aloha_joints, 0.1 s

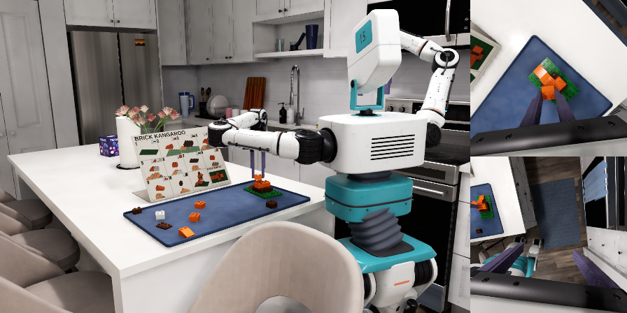R joints -14 147 50 77 144 -115 33, 355 -261 423, 0 0 -100, 0 -100 0, 128. L joints 97 50 -88 102 -84 96 30, 460 239 84, 0 0 -100, -39 -92 0, 30. Torso joints 367. Base. Camera -1009 858 527, 92 -32 -22, -34 -94 -2
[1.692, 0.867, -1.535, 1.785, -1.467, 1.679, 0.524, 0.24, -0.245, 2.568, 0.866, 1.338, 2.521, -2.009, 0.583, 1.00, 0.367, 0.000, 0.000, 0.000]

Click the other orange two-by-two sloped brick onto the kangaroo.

[1.692, 0.844, -1.536, 1.768, -1.468, 1.677, 0.783, 0.00, -0.245, 2.568, 0.866, 1.338, 2.522, -2.009, 0.584, 1.00, 0.367, 0.000, 0.000, 0.000]
